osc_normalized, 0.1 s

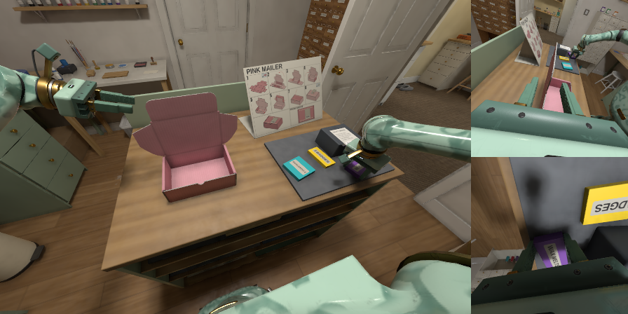R 359 -559 889, 5 -28 -96, 98 21 -1, 54. L 609 126 1138, 1 -94 -34, -100 -2 3, 44. Base. Head -18 47. Camera 151 -25 1349, 65 -21 -73, -31 -95 0

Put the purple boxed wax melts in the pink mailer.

[-0.035, 0.044, 0.108, 0.000, 0.000, 0.000, 0.10, 0.000, 0.000, 0.000, 0.000, 0.000, 0.000, 0.20, 0.000, 0.000, 0.000, 0.000, 0.000]
